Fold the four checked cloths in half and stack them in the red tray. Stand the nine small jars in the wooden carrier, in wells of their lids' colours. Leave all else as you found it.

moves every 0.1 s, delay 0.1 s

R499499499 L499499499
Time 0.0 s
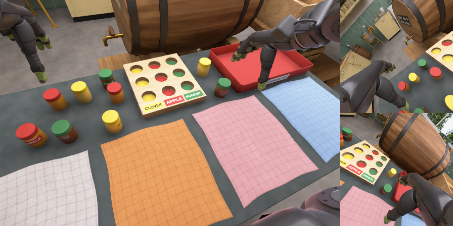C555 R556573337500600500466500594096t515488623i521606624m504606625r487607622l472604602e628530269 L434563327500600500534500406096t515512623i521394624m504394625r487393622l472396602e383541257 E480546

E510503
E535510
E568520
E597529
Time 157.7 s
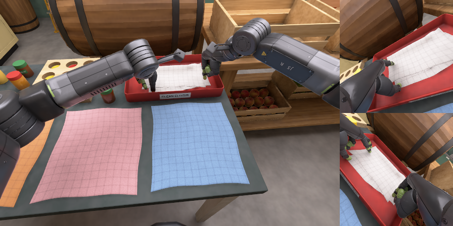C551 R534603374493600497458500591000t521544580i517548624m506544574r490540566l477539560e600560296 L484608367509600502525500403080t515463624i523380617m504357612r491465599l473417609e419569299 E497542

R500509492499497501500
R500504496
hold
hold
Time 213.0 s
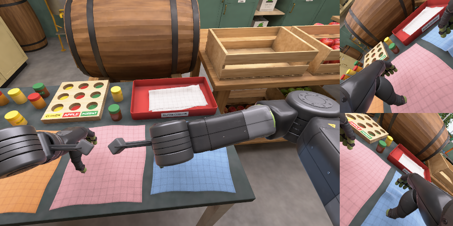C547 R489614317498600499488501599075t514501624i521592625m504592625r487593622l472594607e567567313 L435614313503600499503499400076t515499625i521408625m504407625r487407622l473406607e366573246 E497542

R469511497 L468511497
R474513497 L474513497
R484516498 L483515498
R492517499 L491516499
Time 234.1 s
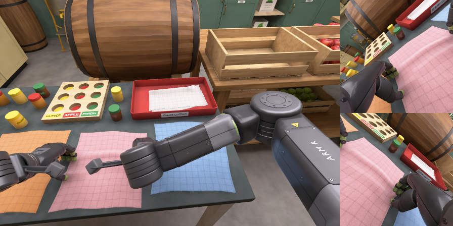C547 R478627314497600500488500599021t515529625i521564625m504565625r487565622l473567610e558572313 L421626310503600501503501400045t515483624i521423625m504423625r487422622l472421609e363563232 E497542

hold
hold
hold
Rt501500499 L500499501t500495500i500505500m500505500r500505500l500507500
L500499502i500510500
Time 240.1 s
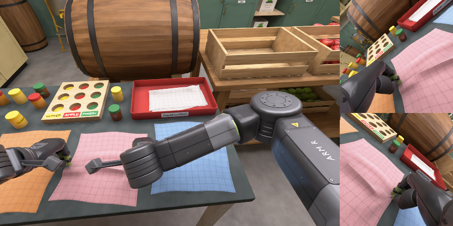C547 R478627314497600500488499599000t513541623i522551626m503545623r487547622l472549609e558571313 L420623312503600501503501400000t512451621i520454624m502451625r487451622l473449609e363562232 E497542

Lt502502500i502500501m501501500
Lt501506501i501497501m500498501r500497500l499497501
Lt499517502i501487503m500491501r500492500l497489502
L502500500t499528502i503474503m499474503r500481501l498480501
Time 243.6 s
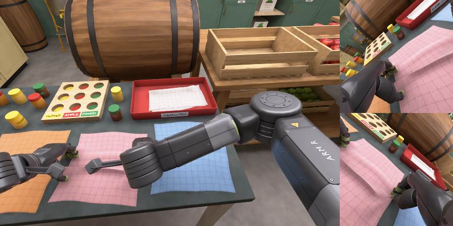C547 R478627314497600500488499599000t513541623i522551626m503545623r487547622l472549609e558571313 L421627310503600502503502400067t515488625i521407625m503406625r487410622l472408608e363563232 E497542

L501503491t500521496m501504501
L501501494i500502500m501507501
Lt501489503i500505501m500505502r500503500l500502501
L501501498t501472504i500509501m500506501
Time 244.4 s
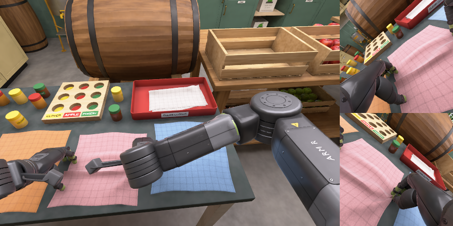C547 R478627315497600501489499599000t513542623i523551626m503545623r487547622l472549609e558571314 L421627306503600501502501400072t515496625i521414626m504405625r487407622l472406608e362561231 E497542

Lt501488500i500507500m500502500
Lt501492500i500502500
Lm500502500r500503500l500502500
Lt500497500l500503500
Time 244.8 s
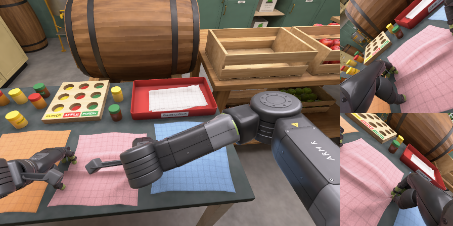C547 R478627315497600501489499599000t513542623i523551626m503545623r487547622l472549609e558571314 L421627306503600501502501400069t515495625i521416626m504406625r487413622l473411609e362561231 E497542

L500500501t500498500r500502500
L500498501
L500494501t500499500i500498500r500501500
L501490501
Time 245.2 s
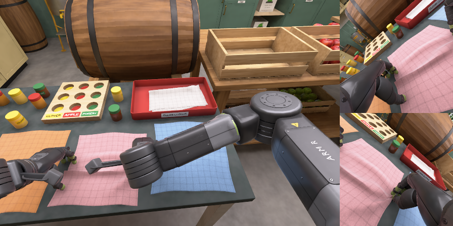C547 R478627314497600500488499599000t513542623i522551626m503545623r487547622l472549609e558571314 L421627306503600501503501400068t515495625i521416626m504408625r487415622l473414609e362560230 E497542

L501488500t500504499i500493499r500493500l500495499
L501488500t500507499i500490499m500497500r500489500l500492498
L501490500t500506500i500492500
L501492500i500496500
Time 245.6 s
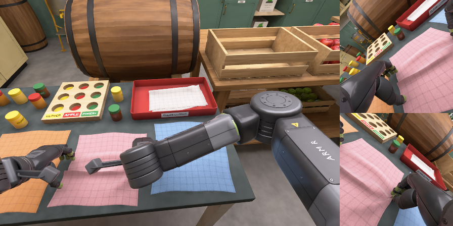C547 R478627314497600500488499599000t513542623i522551626m503545623r487547622l472549609e558571314 L421623306502600501503501400074t515498624i521409625m504408625r487409622l473409608e362559230 E497542

Ll500497499
hold
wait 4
L501500501
hold
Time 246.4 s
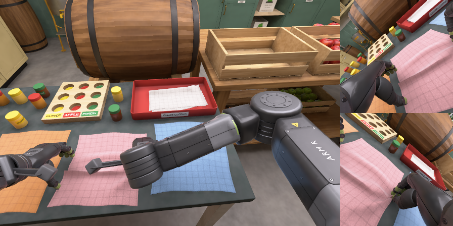C547 R478627314497600500488499599000t513542623i522551626m503545623r487547622l472549609e558571314 L421621306503600501503501400081t515501625i521405625m504405625r487405622l473404606e362558229 E497542

hold
hold
L500499503501499500500t500495500i500506500m500506500r500505500l500505502
L500499505t500490500i500512500m500511500r500510500l500510503
L500499508502500500500t500489500i500512500m500512500r500511500l500511502
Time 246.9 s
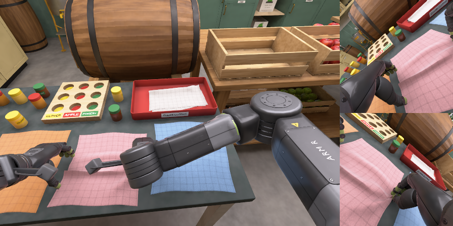C547 R478627315497600500488499599000t513542623i522551626m503545623r487547622l472549609e558571314 L421622307503600502503502400079t515500625i521407625m504406625r487406622l473405607e362558229 E497542

L500499511503500500500t500489500i500512500m500512500r500511500l500511501
L500498512503500500500t500490500i500505500m500505500r500505500l500504500
L499498512503500500500t500497500i500504500m500505500r500505500l500504500
L499499512503500501500t500498500i500502500r500504500
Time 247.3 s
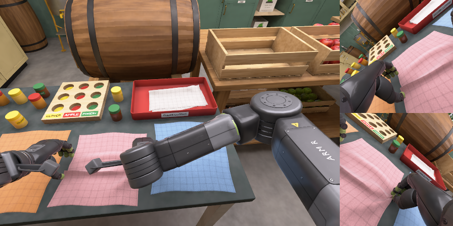C547 R478627314497600500488499599000t513542623i522551626m503545623r487547622l472549609e558571313 L420621311503600505503505400049t515485625i521421625m504421625r487419622l473418609e362561231 E497542

L500499512503500501500t500499500m500501500
L500499511502500500500t501487498i500507499m500503499
L500499509502500500500t500498500i500501500m500501500
L500499506502500500500i500499500
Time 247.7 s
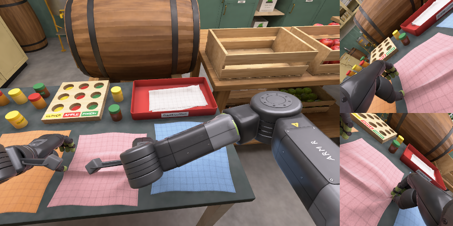C547 R478627314497600500488499599000t513542623i522551626m503545623r487547622l472549609e558571313 L420621315502600509503509400044t515482624i521425625m504423625r487423622l473420609e363563233 E497542

L500499505
L500501503
L501502501
L501504499
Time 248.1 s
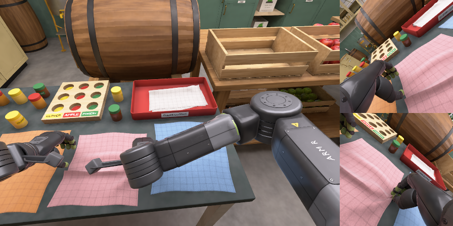C547 R478627314497600500488499599000t513542623i522551626m503545623r487547622l472549609e558571313 L419622318502599510503510401044t515483625i521424625m504424625r487423622l473421609e363564234 E497542

L501506500
L501507500
L501506500
L501506500
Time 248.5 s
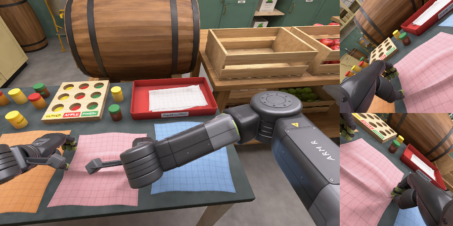C547 R478627314497600500488499599000t513542623i522551626m503545623r487547622l472549609e558571313 L419624318502599510503510401044t515483625i521424625m504424625r487423622l473421609e363565234 E497542

L501506499
L501505499
L501504499
L501503500
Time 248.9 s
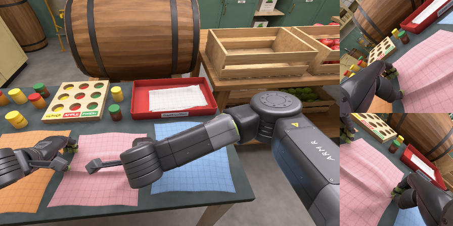C547 R478627314497600500488499599000t513542623i522551626m503545623r487547622l472549609e558571313 L419626317502599510503510401044t515483625i521424625m504424625r487423622l473421609e363566234 E497542

L500503499
L500503500
L500503500
Lt501501500
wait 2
R502500500
R503498500 Lt501502500
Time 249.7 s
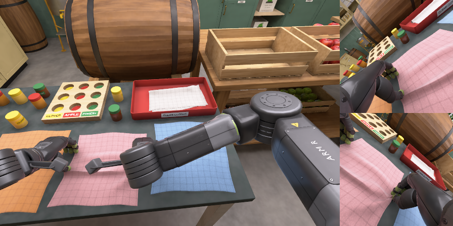C547 R478627315497600501488499599000t513542623i523551626m503545623r487547622l472549609e558571314 L419627317502599510503510401044t515482624i521424625m504424625r487423622l473421609e363566234 E497542

R503494500
R504490499
R504485499m502494497
R504482499 Lt501501501
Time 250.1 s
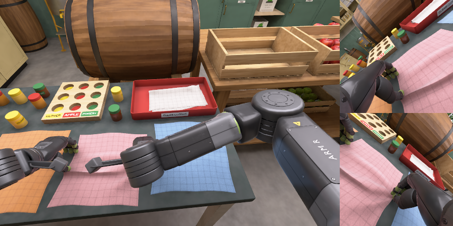C547 R479625314497600500488500599000t513542623i523551626m503545623r487547622l472549609e558570314 L419627317502599510503510401044t515483624i521424625m504424625r487423622l473421609e363566234 E497542

R503482499
R502482499
R500481500e499494501
R498482500499499500500
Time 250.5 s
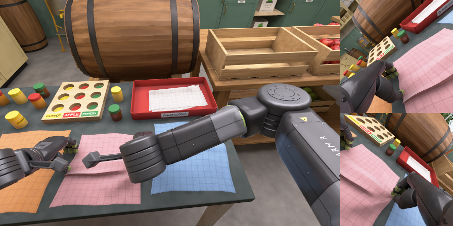C547 R480617314497600500488499599000t514543623i523551626m505546624r487547622l472549609e559566314 L419627317502599510503510401044t515483624i521424625m504424625r487423622l473421609e363566234 E497542

R498482499
R497482499500500500500
R497482500t505526487e493482502
R496482500e493475502 Lt501502500
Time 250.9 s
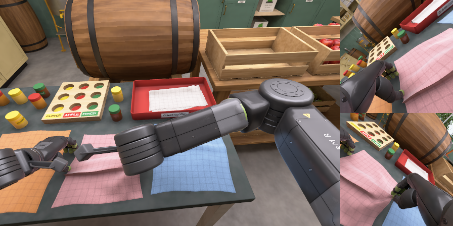C547 R478611313497600500488500599000t514543623i523551626m505546624r487547622l472549609e558563315 L419627317502599510503510401044t515483624i521424625m504424625r487423622l473421609e363566234 E497542

R496482500e493477501
R495482499
R496483500
R496485500 Lt500502501
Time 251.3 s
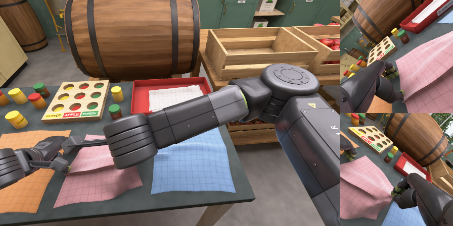C547 R476604313497600500488500599000t514543623i523551626m505546624r487547622l472549609e555555315 L420627317502599510503510401045t515483624i521424625m504424625r487423622l473421609e363566234 E497542

R497488500
R498489500e495486499
R499492500e496484499
R500494500e498484499
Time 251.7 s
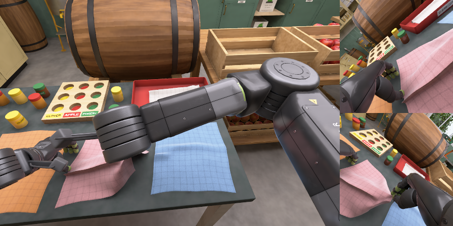C547 R474600313497600500488500599000t514543623i523551626m505546624r487547622l472549609e553552315 L420627317502599510503510401044t515483625i521424625m504424625r487423622l473421609e363566234 E497542

R501496500
hold
Lt499502500
hold
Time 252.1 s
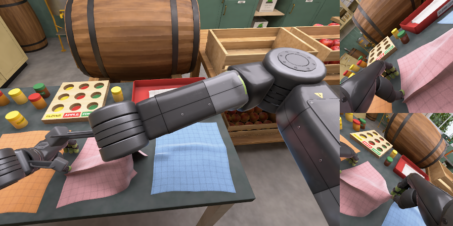C547 R474598313497600500488500599000t514543622i523551626m505546624r487547622l472549609e553548315 L420627317503599510503510401044t516483625i521424625m504424625r487423622l473421609e363566234 E497542

hold
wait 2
R502499501 L500501499t499502500
L500498500500500500500
L500494501499500500500t498502500
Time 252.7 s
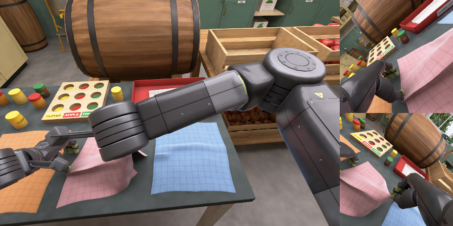C547 R474598313497600500488500599000t514543623i523551626m505546624r487547622l472549609e553548315 L420627317503599510503510401045t516483624i521424625m504424625r487423622l473421609e363566234 E497542

L501490501498500500500
L501490500t500499500
L501492500
L501495500499500501500
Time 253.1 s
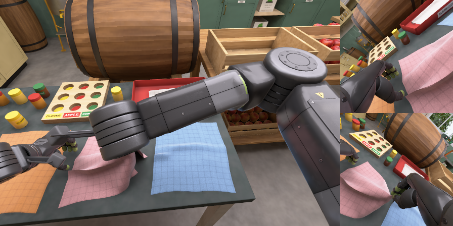C547 R474598313497600500488500599000t513543622i523551626m505546625r487547622l472549609e553548315 L419624317503600508503508400045t515484625i521424625m504424625r487423622l473421609e363565234 E497542

L501497500
hold
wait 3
L501499498
hold
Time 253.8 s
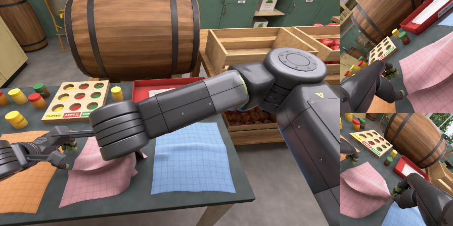C547 R474598313497600500488500599000t513543622i523551626m505546625r487547622l472549609e553548315 L419623317502600507503507400045t515484625i521424625m504424625r487423622l473421609e363566234 E497542

hold
hold
L502498498t500497500i500502500m500503500r500503500l500502500
L502498496499500500500t500491500i500508500m500508500r500509500l500508500
L503497493498500500500t500494500i500506500m500505500r500506500l500506500
